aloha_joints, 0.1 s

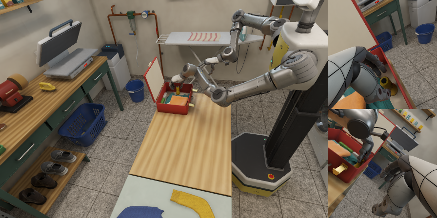R joints 67 71 -112 135 -14 -68 117, 542 -216 152, 34 4 -94, 93 10 34, 69, tips 12 8 134, 25 94 135, 7 93 135, -11 94 131. L joints 53 6 -53 68 16 -68 68, 746 -91 78, 0 -17 -98, -100 -2 0, 42, tips 14 -22 134, 25 -79 136, 7 -80 136, -12 -80 132. Torso joints 778. Base. Camera 438 1062 934, 27 -69 -67, -96 -28 -10
[0.928, 0.100, -0.922, 1.188, 0.287, -1.194, 1.194, 0.40, 0.014, -0.022, 0.134, 0.025, -0.079, 0.136, 0.007, -0.080, 0.136, -0.012, -0.080, 0.132, 1.169, 1.235, -1.951, 2.352, -0.244, -1.180, 2.039, 0.67, 0.012, 0.008, 0.134, 0.025, 0.094, 0.135, 0.007, 0.093, 0.135, -0.011, 0.094, 0.131, 0.778, 0.000, 0.000, 0.000]

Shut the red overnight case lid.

[0.937, 0.108, -0.909, 1.219, 0.295, -1.227, 1.188, 0.40, 0.014, -0.022, 0.134, 0.025, -0.079, 0.136, 0.007, -0.080, 0.136, -0.012, -0.081, 0.132, 1.169, 1.235, -1.951, 2.352, -0.244, -1.180, 2.039, 0.67, 0.011, 0.008, 0.134, 0.025, 0.093, 0.136, 0.007, 0.094, 0.135, -0.011, 0.095, 0.132, 0.778, 0.000, 0.000, 0.000]
